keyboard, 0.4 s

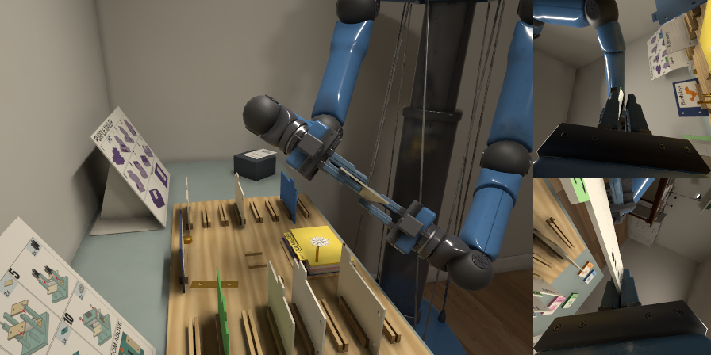R 161 231 586, 75 41 -52, 60 -76 27, 7. L 213 307 687, -75 -40 53, -59 76 -26, 16. Base. Camera 489, 0 36 93, 100 -1 0

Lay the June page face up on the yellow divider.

R> x7 L> a2 r1 w1
